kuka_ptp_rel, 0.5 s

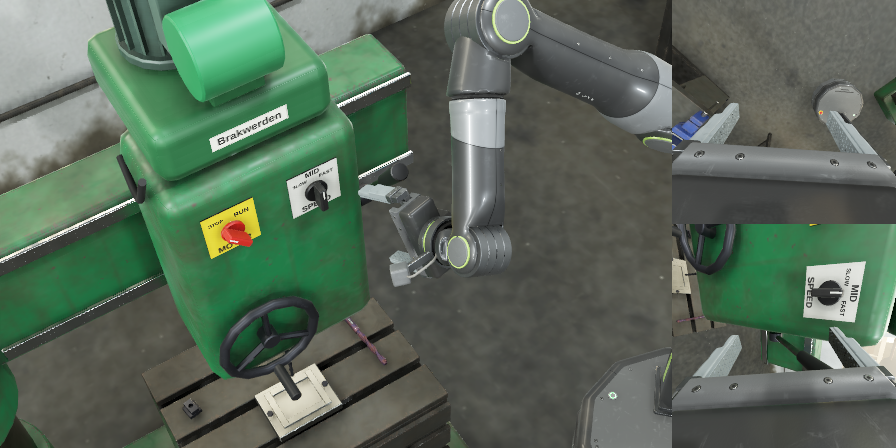R joints -30 134 111 -95 97 -122, 299 -621 1243, -48 -74 -48, -25 -41 88, 110. L joints -51 146 24 -17 103 139, 471 641 1397, 0 0 -100, 0 -100 0, 110. Torso joints 823. Camera 1162 -374 2307, -61 -23 -76, -26 96 -8

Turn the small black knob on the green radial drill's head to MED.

R: PTP_REL {A1 25.80, A2 -5.89, A3 5.51, A4 10.87, A5 7.00, A6 -13.28}
L: PTP_REL {A1 -0.34, A2 0.08, A3 -0.31, A4 0.24, A5 0.10, A6 -0.05}
